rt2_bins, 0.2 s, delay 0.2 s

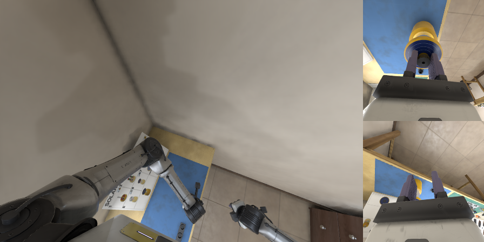R 188 -285 209, -1 1 -100, -76 -65 0, 36. L 128 -73 158, 0 0 -100, -10 -99 0, 27. Base. Camera 216 21 1015, 39 15 -91, 35 -94 0

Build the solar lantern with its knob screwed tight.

0 128 128 128 128 128 128 158 128 128 129 129 128 46 255 128 128 128
